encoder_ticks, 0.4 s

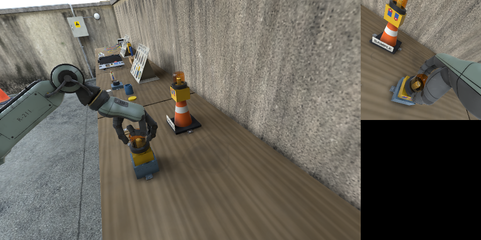R joints -28 17 98 -17 -82 26, 628 239 150, 0 -1 -100, 100 -2 0, 60, tips 19 17 149, 31 96 150, 8 95 150, -13 49 80. Torso joints 793. Base. Camera 699 -263 503, 14 83 -53, 97 -22 -9
1732,2242,3163,1849,1111,2345,60,19,17,149,31,96,150,8,95,150,-13,49,80,793,0,0,2048

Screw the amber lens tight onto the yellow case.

1822,2241,3166,2113,1150,1945,60,19,17,149,31,96,150,8,95,150,-13,49,79,793,0,0,2048
